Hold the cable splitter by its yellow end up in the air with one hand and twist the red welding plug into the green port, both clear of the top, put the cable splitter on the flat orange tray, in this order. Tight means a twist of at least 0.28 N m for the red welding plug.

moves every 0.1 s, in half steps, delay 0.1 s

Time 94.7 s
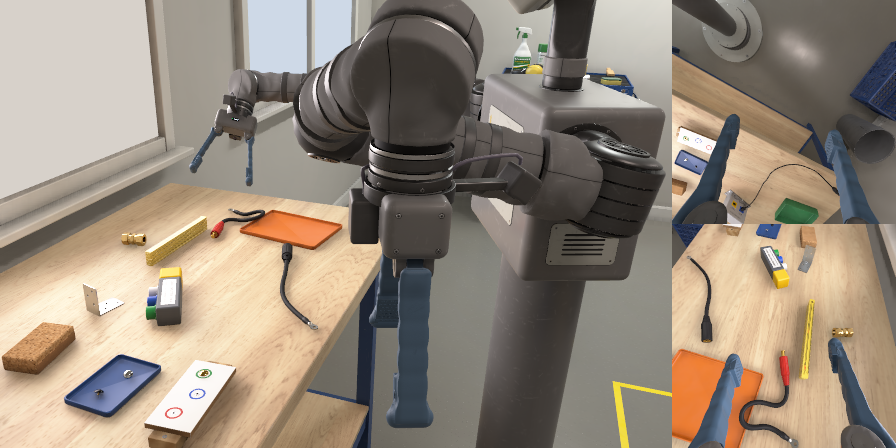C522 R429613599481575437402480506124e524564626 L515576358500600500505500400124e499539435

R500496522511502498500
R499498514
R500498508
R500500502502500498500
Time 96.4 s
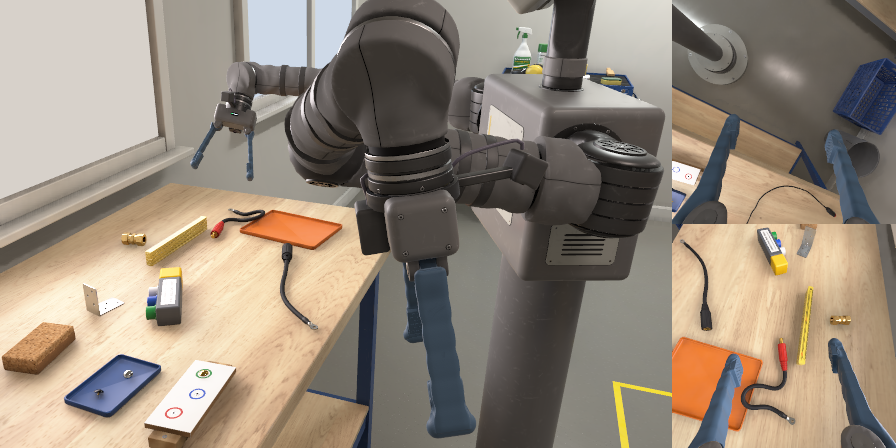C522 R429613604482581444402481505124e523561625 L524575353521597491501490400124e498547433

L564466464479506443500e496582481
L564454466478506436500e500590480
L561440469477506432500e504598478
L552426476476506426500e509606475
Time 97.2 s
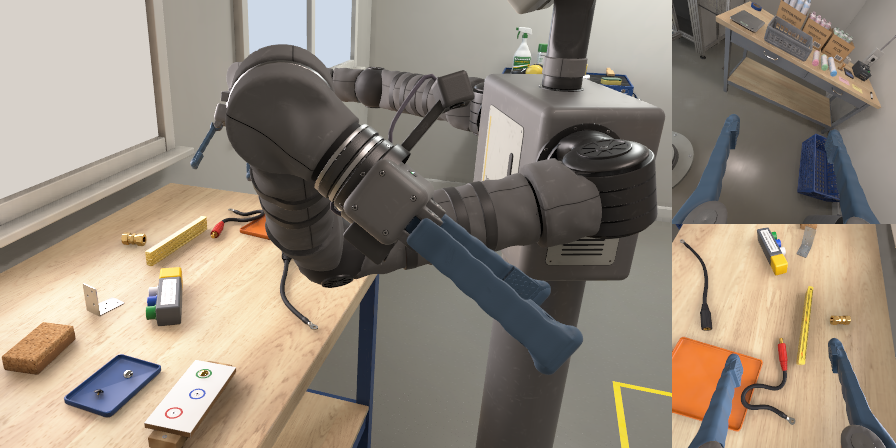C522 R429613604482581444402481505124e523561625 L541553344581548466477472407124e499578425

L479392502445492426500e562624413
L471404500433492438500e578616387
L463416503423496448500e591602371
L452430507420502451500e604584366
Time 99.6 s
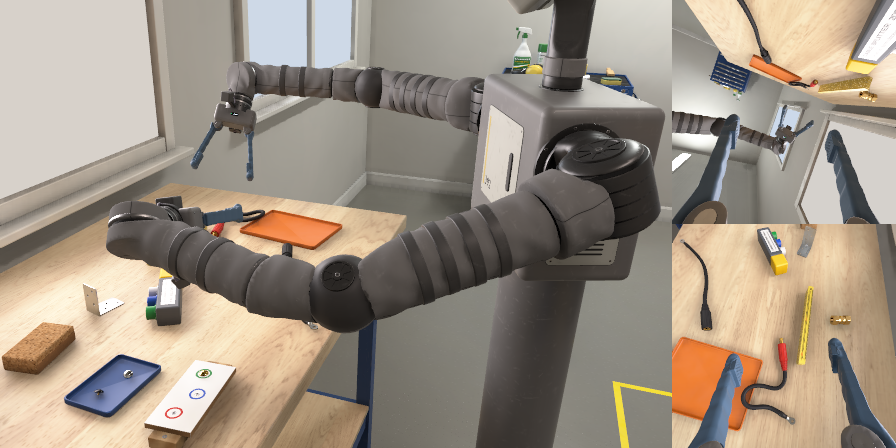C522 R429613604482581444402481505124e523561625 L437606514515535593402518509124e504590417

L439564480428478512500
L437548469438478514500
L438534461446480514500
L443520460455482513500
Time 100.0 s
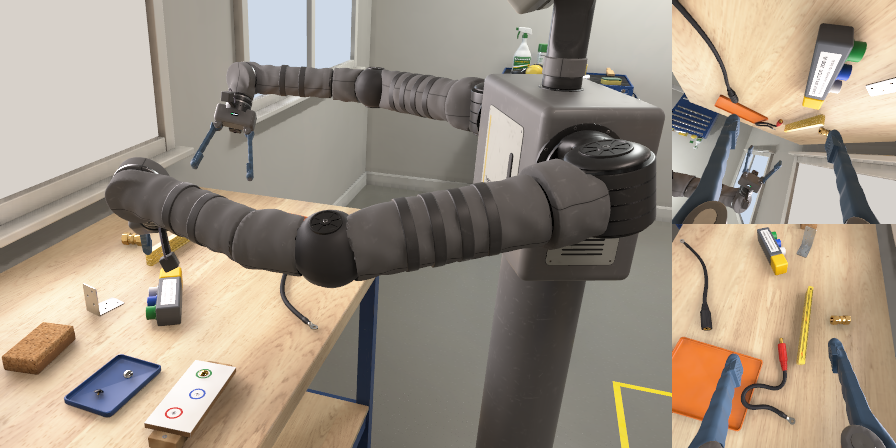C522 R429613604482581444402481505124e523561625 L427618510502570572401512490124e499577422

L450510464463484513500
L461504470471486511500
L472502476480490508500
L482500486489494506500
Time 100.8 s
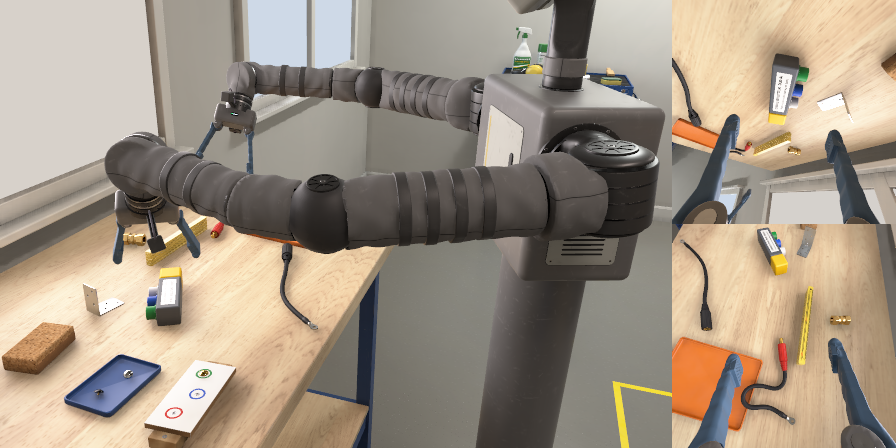C522 R429613604482581444402481505124e523561625 L417620503488585552403500478124e497567427

L500514502
L499534504
L501564506
L500588508
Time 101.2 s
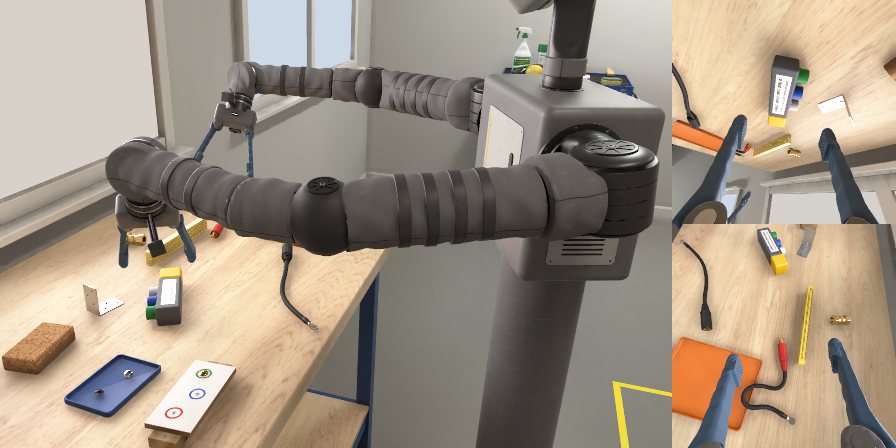C522 R429613604482581444402481505124e523561625 L417623503488585552403500478093e497568428

L500602510
L500602512
L498586510
L500568510
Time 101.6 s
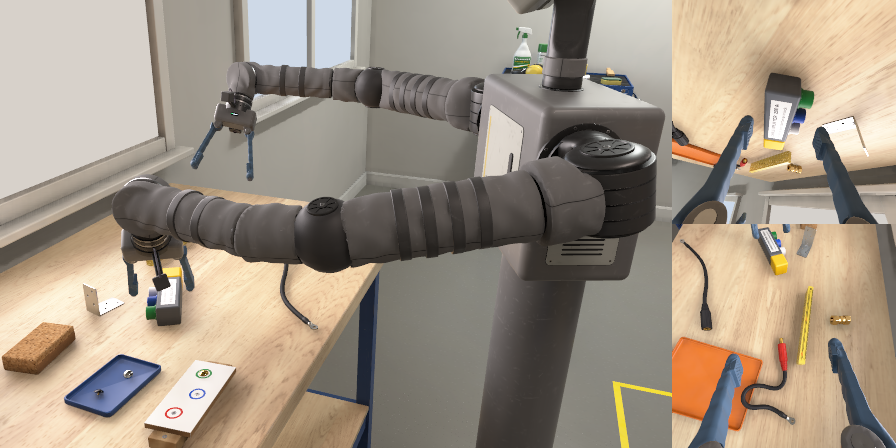C522 R429613604482581444402481505124e523561625 L417640505489585552402501478088e498577432

L498544508500500502500
L499526506
hold
L498504500
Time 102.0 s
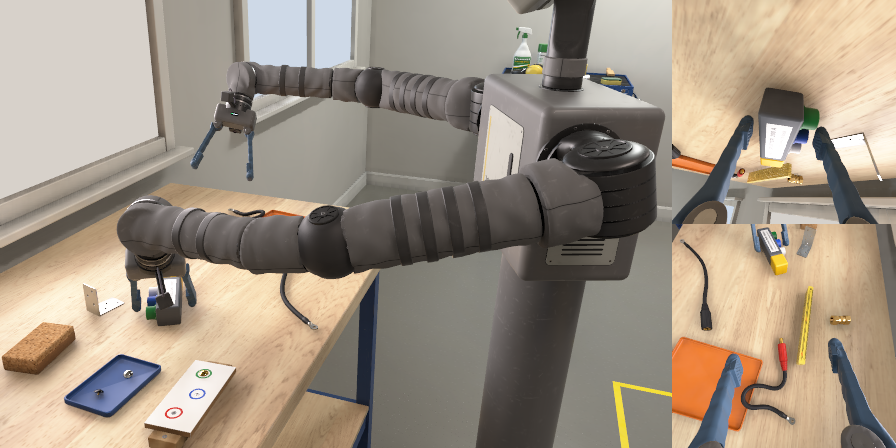C522 R429613604482581444402481505124e523561625 L417647506488585552402500478088e499581436

hold
L500500500500500500460
L500500500500500500460
L500500500500500500460
hold
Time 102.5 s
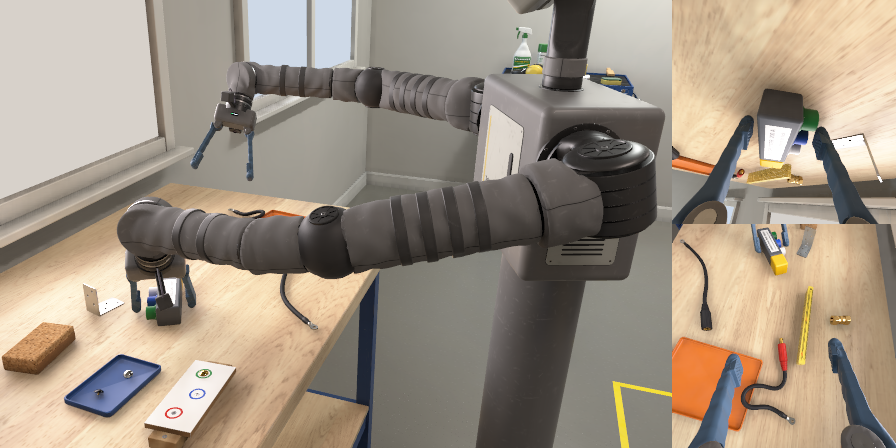C522 R429613604482581444402481505124e523561625 L417648506488585552402500478081e499581436

L500500500500500500460
L500500500500500500490
L502498500500500500490
L505492497500504500490
L509484494498510500500
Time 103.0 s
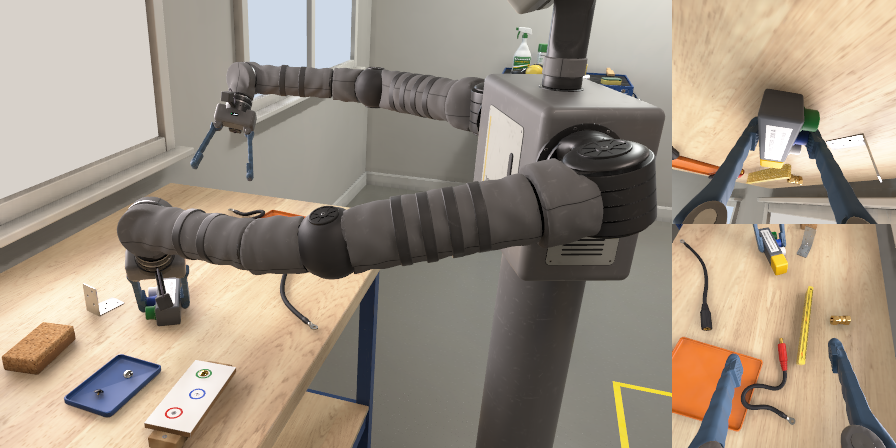C522 R429613604482581444402481505124e523561625 L417648506488585552402500478062e499581436

L517474487498520500500
L526468481496530499500
L536474473496536499500
L543482468496540499500
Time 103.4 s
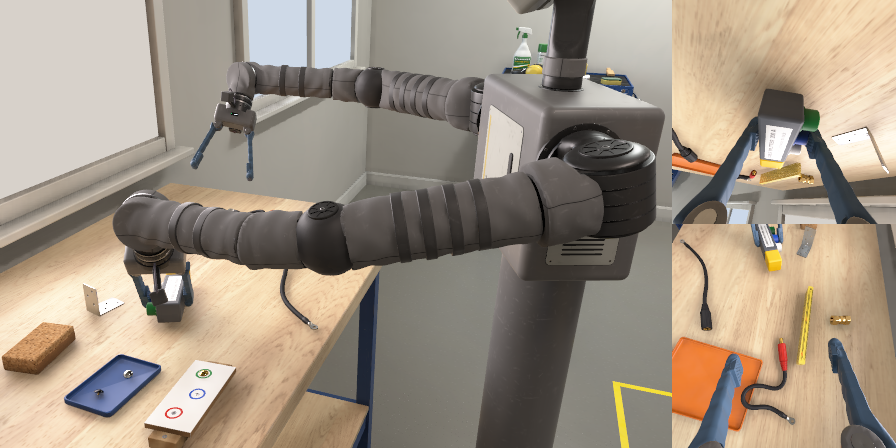C522 R429613604482581444402481505124e523561625 L420644504495586551400500490062e499579435

L550490463498544500500
L553496462498544500500
L553496462500544498500
L553498462500544498500
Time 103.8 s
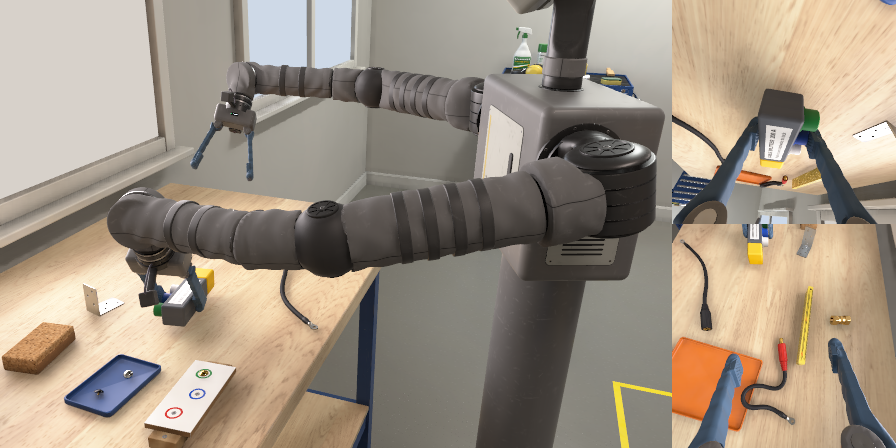C522 R429613604482581444402481505124e523561625 L429643498507587549401499516062e499577430

L553498462502544498500
L553498462502544498500
L548504463505544497500
L543510468505540497500
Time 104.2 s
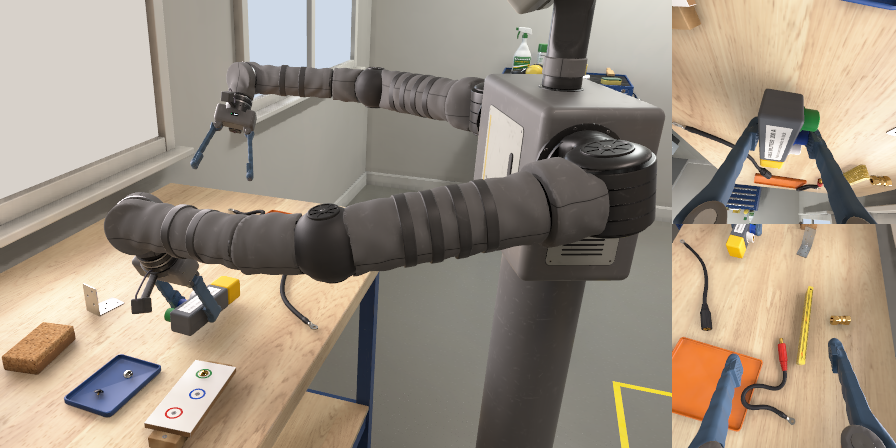C522 R429613604482581444402481505124e523561625 L438643491520586546409500541062e499576425

L531518476505532497500
L522522484502522498500
L512518492
L505516497500504500530
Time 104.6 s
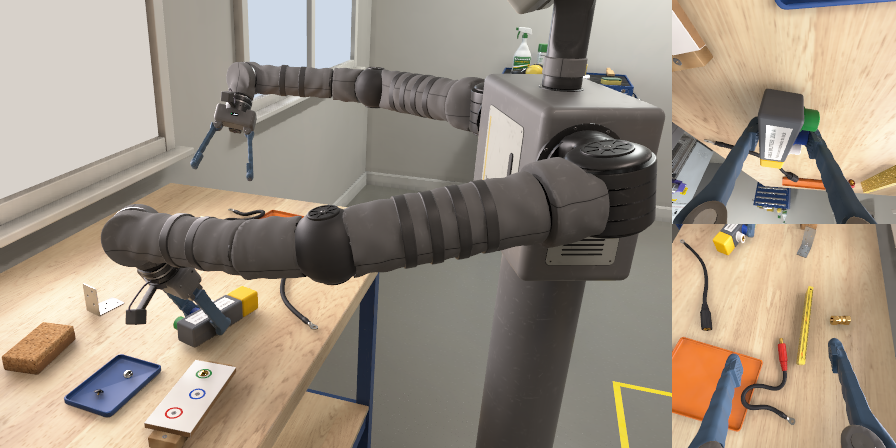C522 R429613604482581444402481505124e523561625 L443646488529585544418500557062e499577425

hold
hold
hold
hold
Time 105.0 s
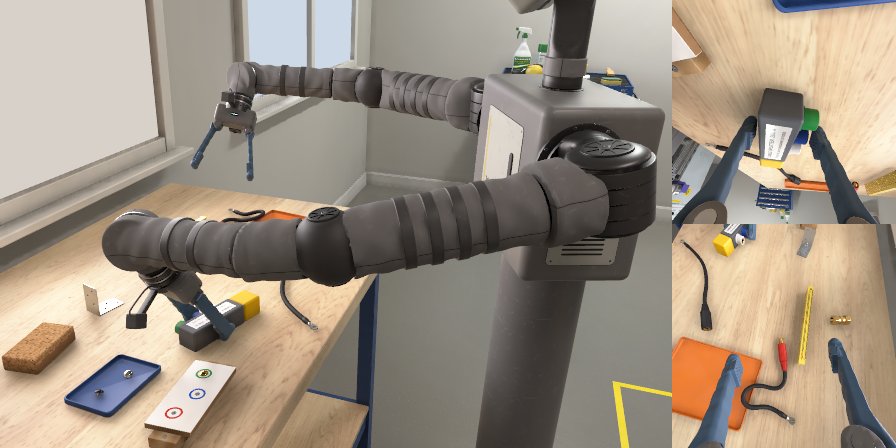C522 R429613604482581444402481505124e523561625 L443647487530585544418499557090e499578425

hold
R500500500500500500460
R500500500500500500460 L502500502495500503500
R500500500500500500460 L505498505489500506500
R500500500500500500460 L510494510479500514500
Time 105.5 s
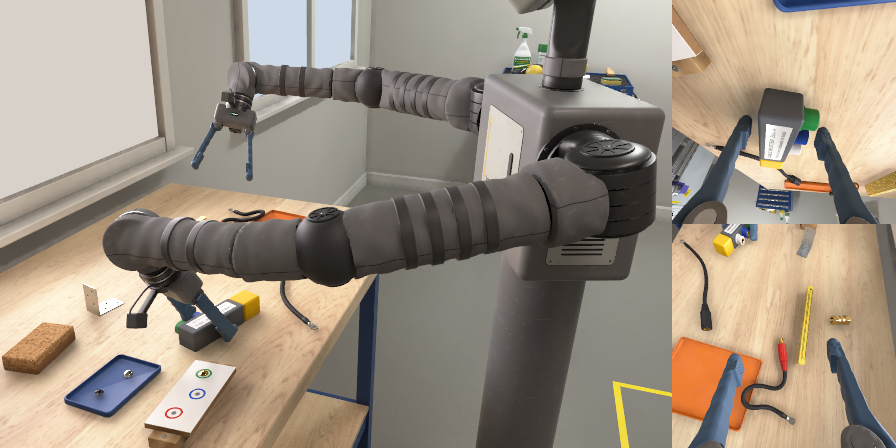C522 R429613604482581444402481505111e523561625 L444648488529586542418500557092e499578425

R500500500500500500460 L514490513472500519500
R500500500500500500460 L517488518467500524500
R500500500500500500460 L517488518464500525500
R500508500500500502460 L517486518464500527500
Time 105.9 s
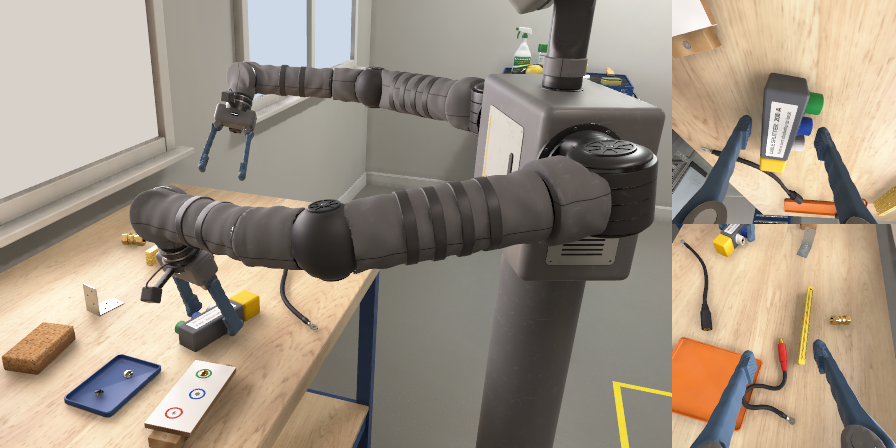C522 R429613604482581444402481505084e523561625 L446646490519594527418500557092e499574421

R498518500 L517486518464500527500
R498536498 L518488520464500527500
R496550497500502500460 L518490520462500525500e493466544
R495560495500502502470 L520496520462500525500
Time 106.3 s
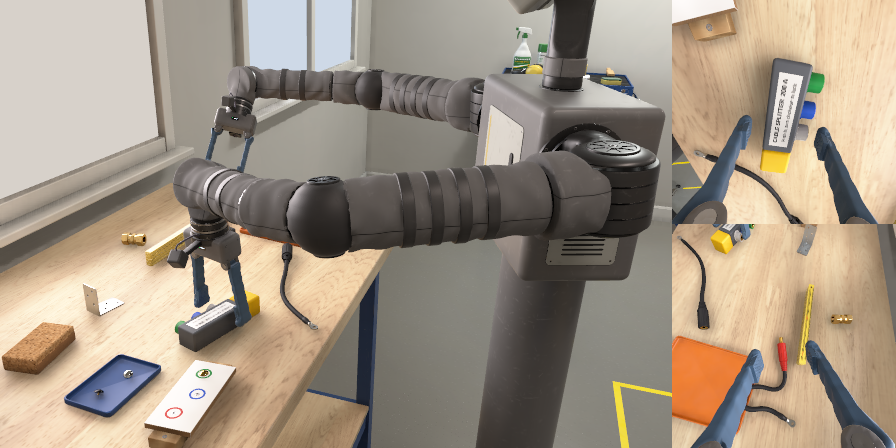C522 R429616604481580444402481505050e523563625 L449644493503600506418499557092e498567423

R495564497 L520500520460500525500
R495566497 L518504520462500527500
R496568497 L518504522462502527500
R496568497 L518504520462500525500
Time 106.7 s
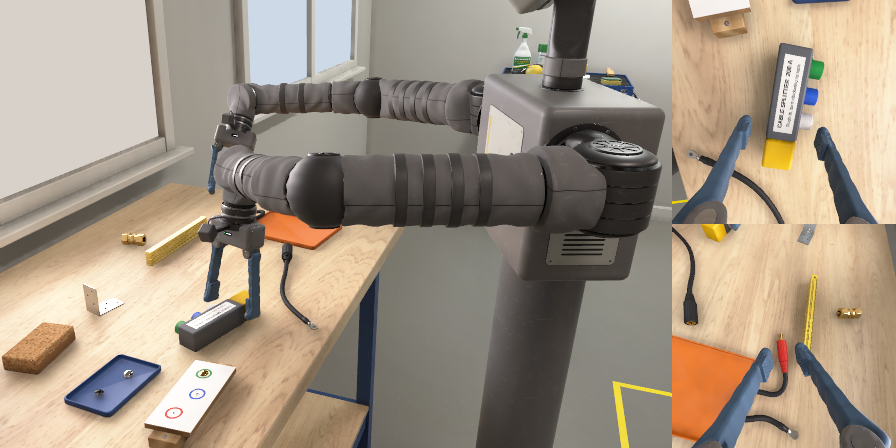C522 R428627603480580443402480506033e523568624 L452644497488598483418500557092e497561433

R496562497500500502500 L518504520465500524500
R496550497 L515502515471500521500
R498536498 L510500510478500516500
R498518500
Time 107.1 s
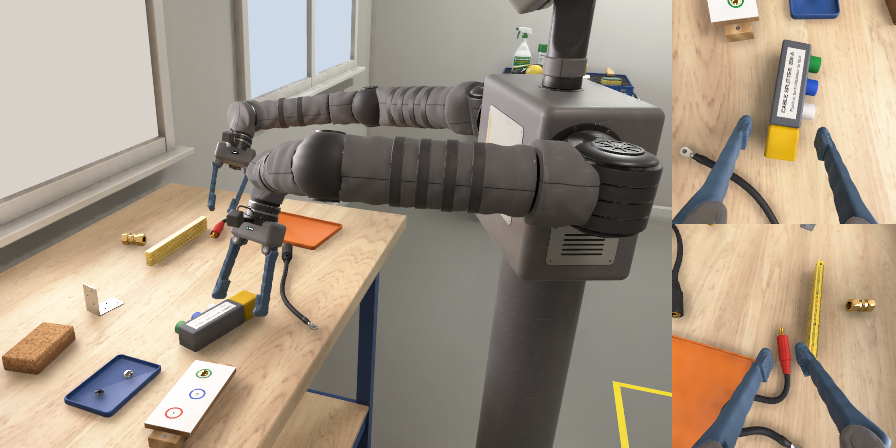C522 R427638602480580443402479506033e521573622 L455644500474589464418500557092e498557449

hold
R500502500
hold
hold
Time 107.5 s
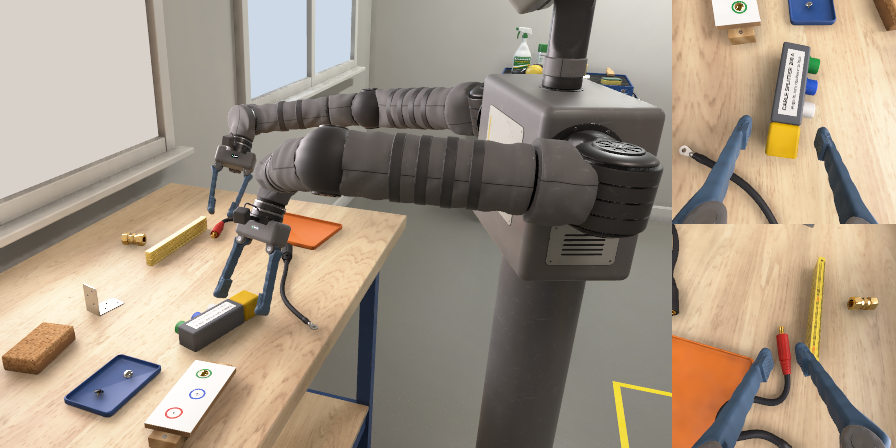C522 R427639602480580443402479506033e521574622 L455644500473588462418500557092e498557451

R498508498 L502506500500502500478
R497516493500502498500 L502510500
R495528487501502494500 L500516498
R493536484502502492500 L500518498
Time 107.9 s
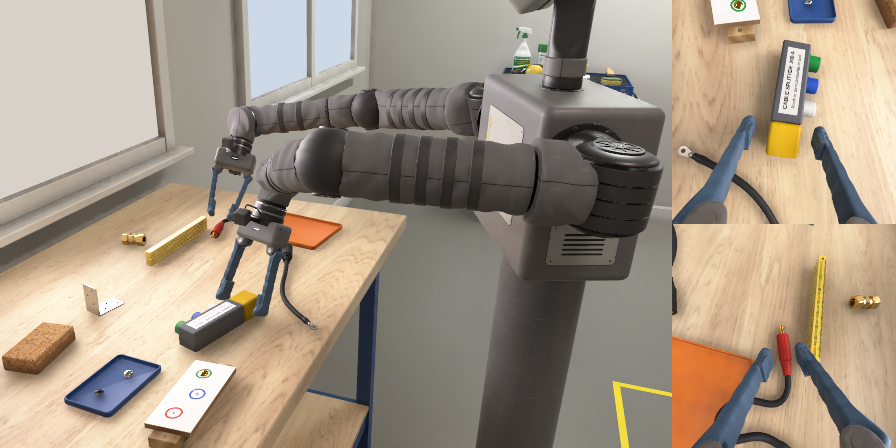C522 R427641602480580443402480506033e521574622 L456645500473588462418500558073e498557451

R493538482 L500516498
R496534487 L500512500
R498524489 L500506500
R497514495
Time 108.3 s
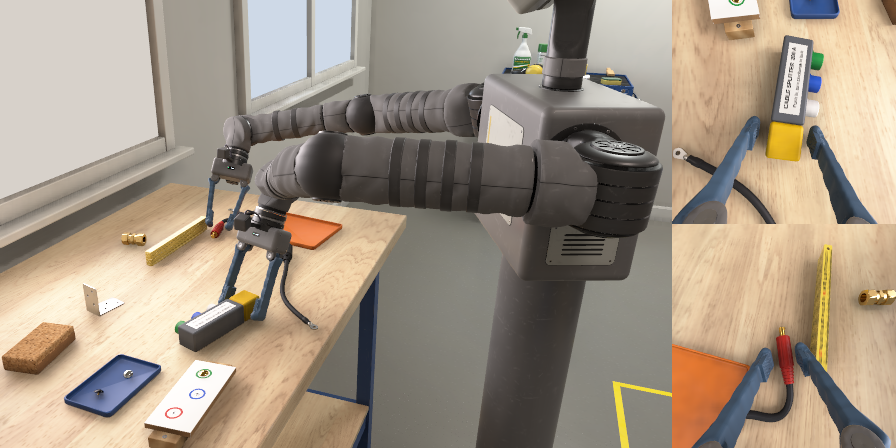C522 R426647599482581444402483507033e518577618 L456648500473588462418500558070e498559451

hold
hold
hold
R498504498500500500467 L500500500498500498460
L500500500498500498460
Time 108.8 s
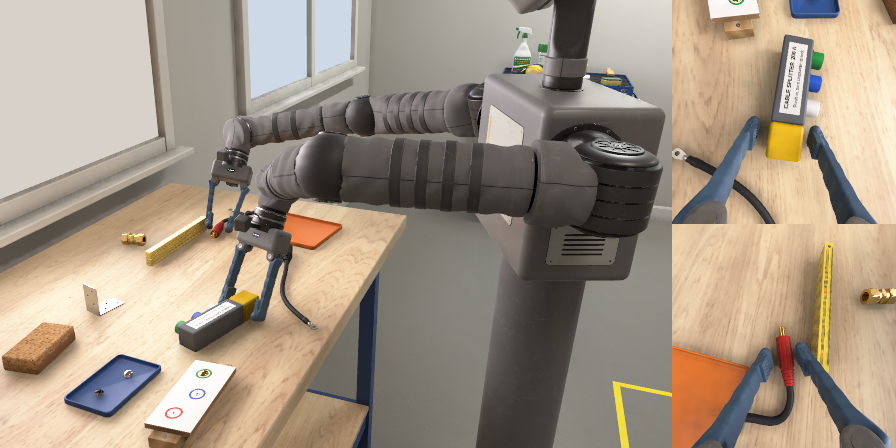C522 R426648599482581444402483507034e517578617 L456648500472588462418500558070e498559451

L500500500500500500460
L498500500500500500460
L500500500500500500460
L498500500500500500490
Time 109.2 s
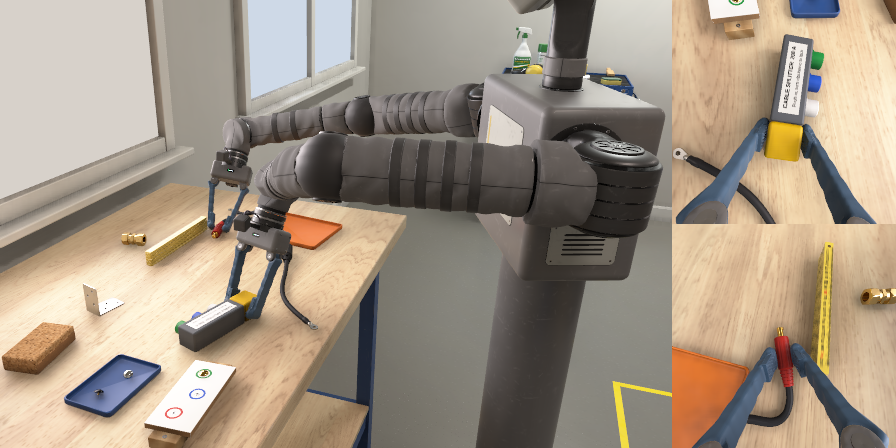C522 R426648599482581444402483507020e517578617 L456648500473588461419500558043e498559452

L500498500502500500490
R500498500 L498492500505500497490
R500488500 L498484500512500492500
R500468500 L496470497521500486500
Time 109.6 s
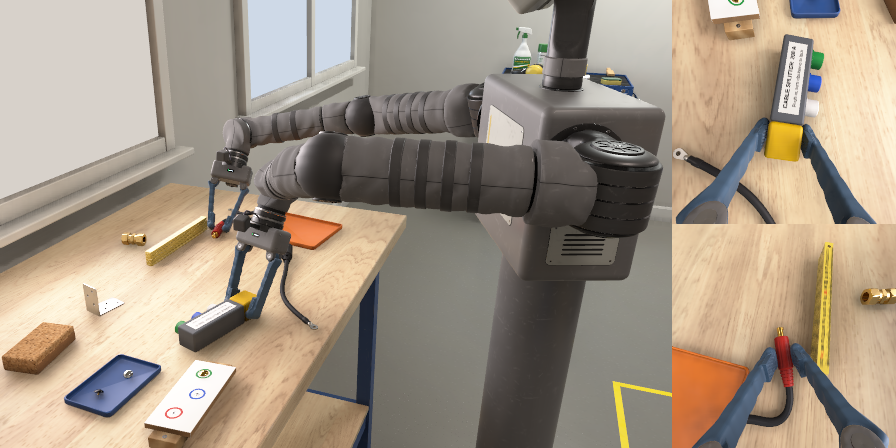C522 R426648599482581444402483507020e517577617 L455647500474589462418501558043e498559450

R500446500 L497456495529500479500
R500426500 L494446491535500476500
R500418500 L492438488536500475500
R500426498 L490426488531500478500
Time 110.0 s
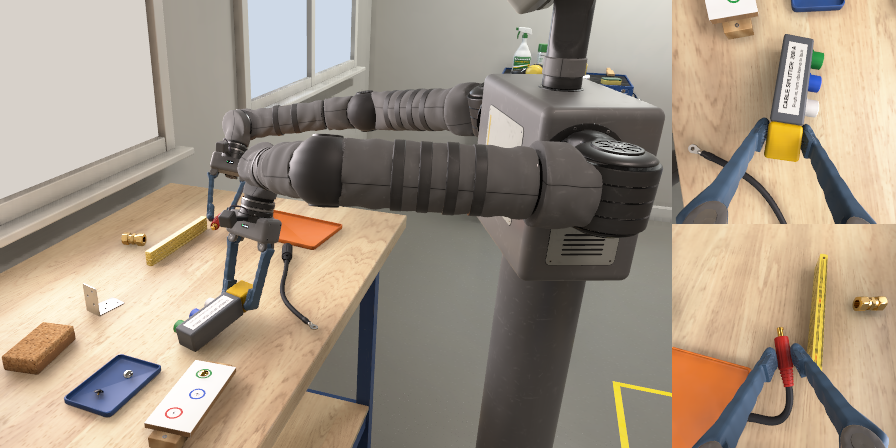C522 R426640599482581444402483507020e519574620 L455642499484596476419501558043e497557440

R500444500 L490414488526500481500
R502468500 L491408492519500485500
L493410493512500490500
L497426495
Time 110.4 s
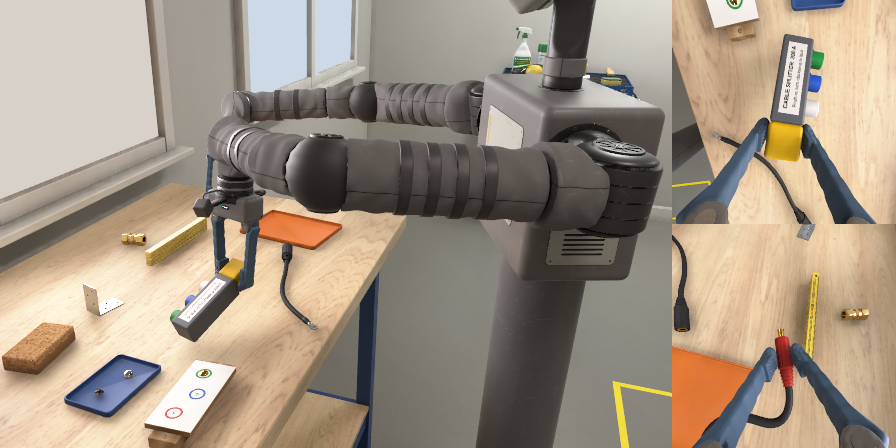C522 R426630599482581444402483507020e520569621 L453628497496600494419500558043e497554429

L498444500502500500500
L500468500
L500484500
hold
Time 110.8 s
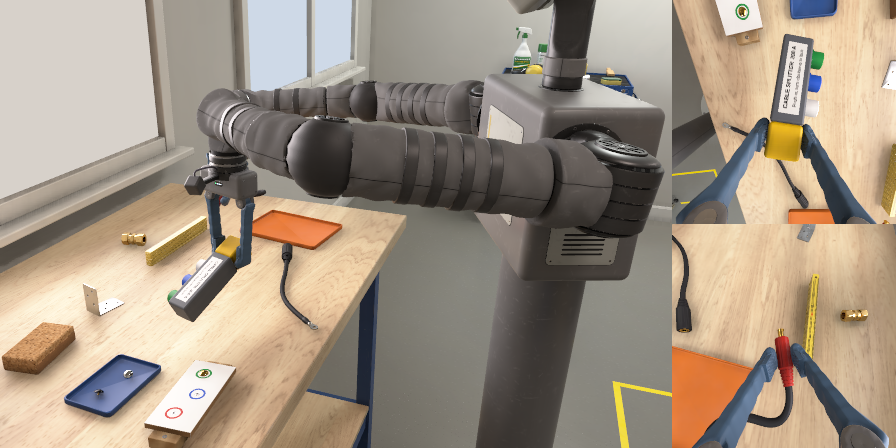C522 R426629598482581444402483507020e520569621 L453618497498600497419500558043e498548427

hold
R500498500
R502496498 L500496500
R507490493502502498500 L504490501498506498500
R517480485 L507480504499512496500
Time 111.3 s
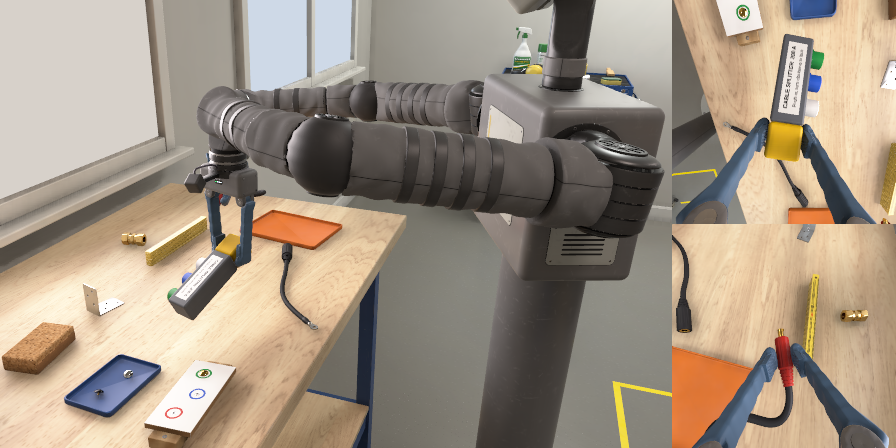C522 R426629598482581444402483507020e520569622 L453618497498600497419500558043e498548427

R532462474502506498500 L513464507500522492500
R546446464502508498500 L519452508498532487500
R556434456504510499500 L522442511499538484500
R559430451504508499500 L526440511502542480500
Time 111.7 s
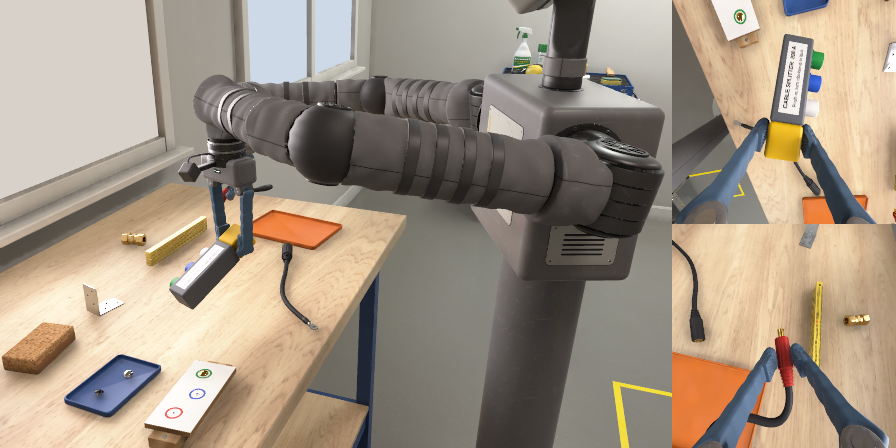C522 R432623594481582446402484510020e526567627 L455612498504600497428505569043e498545429

R561430449503508496500 L524438511504542480500
R564432447503508496500 L526438511506542481500
R566438446503510496500 L526440513506542481500
R566442444505510497500 L528440514506542481500
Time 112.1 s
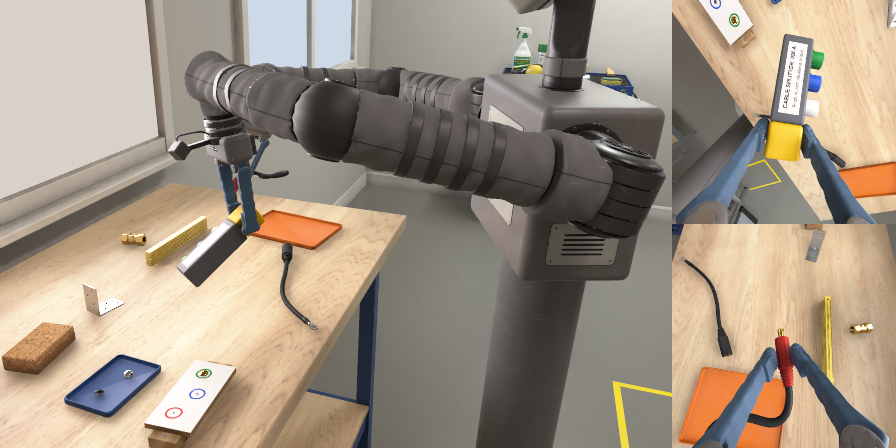C522 R442611585478584450403484516020e537563635 L460602500516599498448510585043e499539433

R569446442503510496500 L530442514508542481500
R571446441503508496500 L532442515510540482500
R571448441503508496500 L535444517512540482500
R571448441505508497500 L535446517512540482500
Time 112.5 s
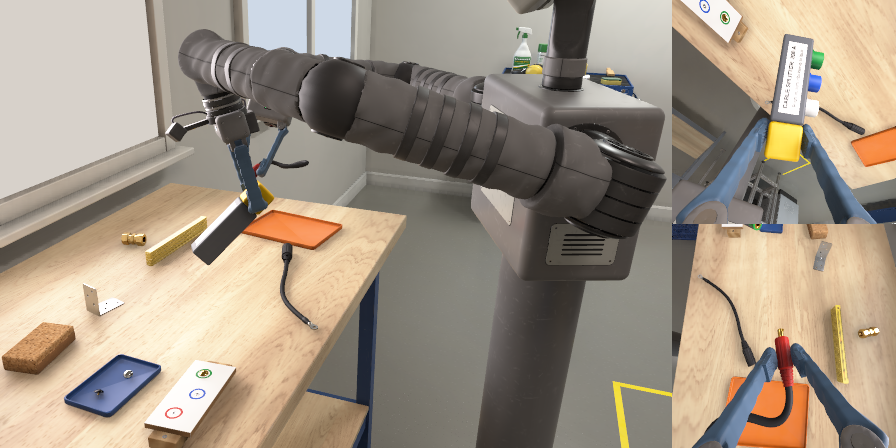C522 R454602575476585453404485521020e544560639 L465592502528596498472510596043e501533439

R569448440504510499500 L537446518514540482500
R571448443504510499500 L535446517516540481500
R571448441502510498500 L537446518516540481500
R569448442503508496500 L535446517518540481500
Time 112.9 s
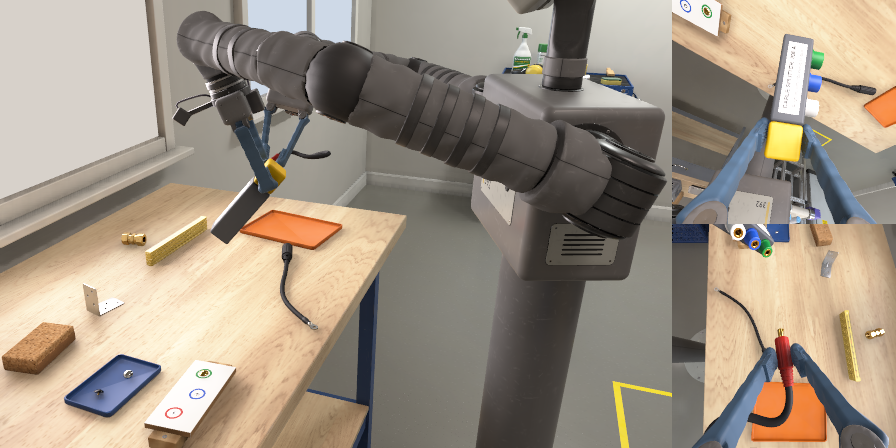C522 R466593565473586457405484527020e549557640 L471583505538592499497503600043e502529444

R567450442503508496500 L537446520518538481500
R560454443503508496500 L535446517520536482500
R542468441502506498500 L535446519522536482500
R522484443502504498500 L533448517522534482500
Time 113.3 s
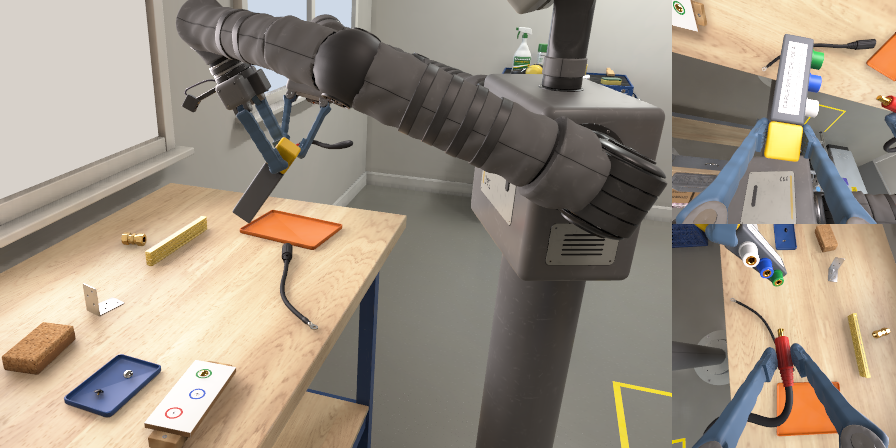C522 R477585555472588460406485532020e549555640 L478574509549587499519491598043e505525450

R501498443 L527458516517528485500
R490506449e457490479 L518470510512520490500
R488508459 L511482506507512495500
R490508469
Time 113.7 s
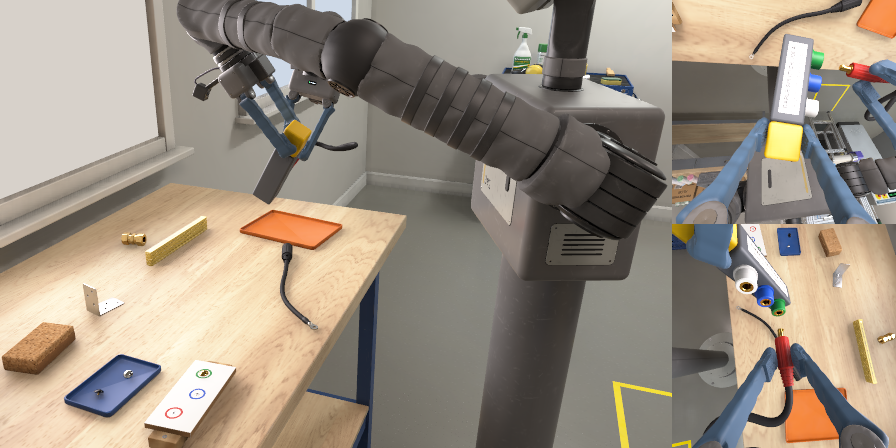C522 R478584546472588462407485533020e541553637 L482568511556583499533479592043e507522455

R493504482
hold
hold
L498498500502500500500
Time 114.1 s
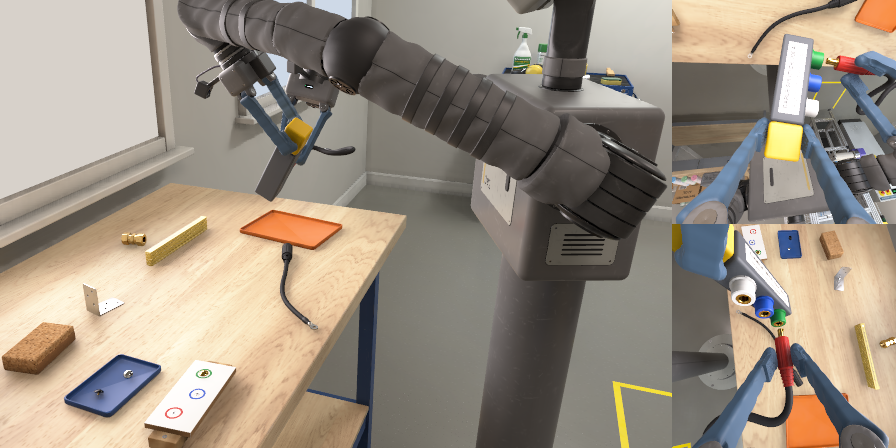C522 R477585543472588461407485533020e538553635 L483567511556583499534478591043e508522456

hold
hold
R501498496493504493500 L500498500
R500498492488506487500 L500498500502500500500
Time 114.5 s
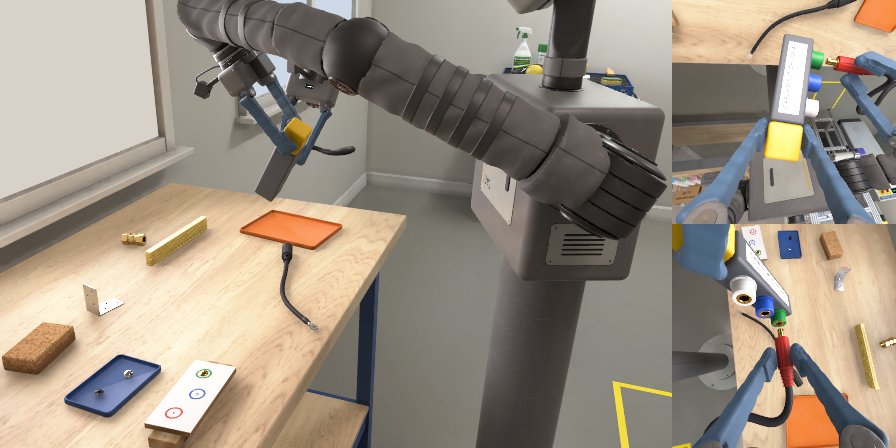C522 R477585543472588461407485533020e538553635 L482567511556583499534478591043e507522456

R498498487488504487500
R496500487493502493500
R496502489497500493500
R496502491497502493500
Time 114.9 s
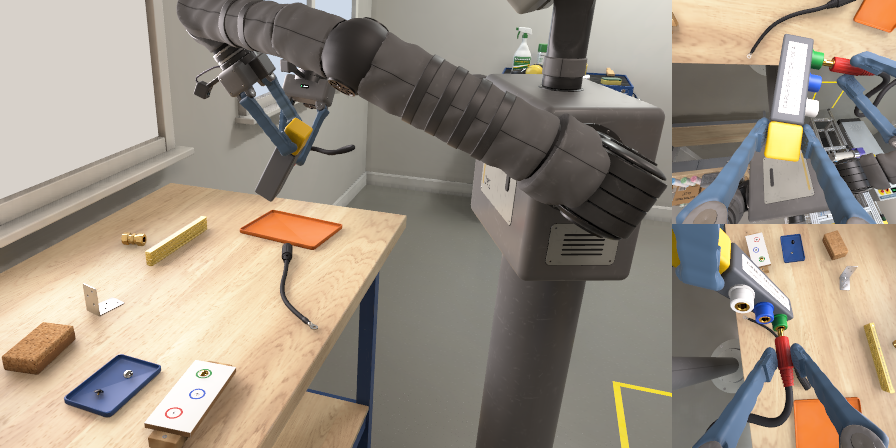C522 R476585541477587457407493536020e537553635 L482567511556583500534477591043e507522455

R497502495498500500500
R499500496501498506500
R500500498505496515500
R500500498505496515500
